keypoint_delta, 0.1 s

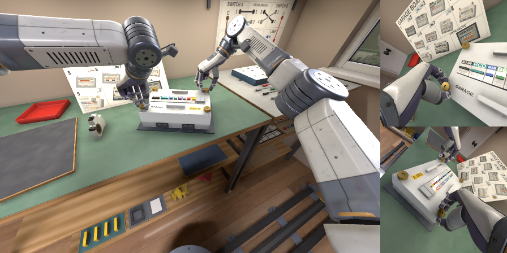R 72 240 529, 0 100 1, -99 0 -15, 22, tips 15 28 124, 24 64 126, 6 65 126, -10 41 66, -21 39 60. L -171 240 394, 0 100 0, 76 1 -65, 22, tips 15 -28 124, 24 -64 126, 7 -65 125, -10 -40 66, -21 -39 60. Base. Head -2 41. Camera 338, 0 66 75, 100 0 0

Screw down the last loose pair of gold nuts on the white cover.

R500501500496499497504500503t500500500i500497500m500496500r500500499l500500500 L500500500494500501505500499t500500500i500504500m500503500r500500500l500500500 B500500500
